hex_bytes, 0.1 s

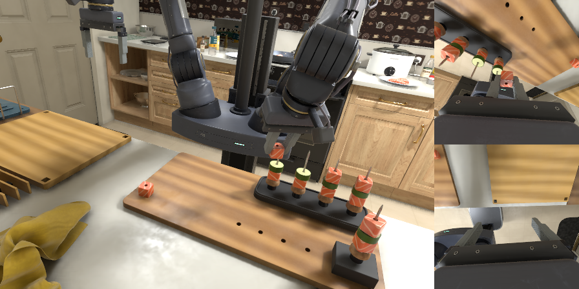R -311 160 801, 0 100 0, -94 0 34, 110. L 149 251 488, -5 91 41, -99 -1 -11, 26. Base. Camera 421, 4 46 88, 100 -9 0

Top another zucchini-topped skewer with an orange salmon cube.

8008008008008008000007B77417D38678078D3C63800800800
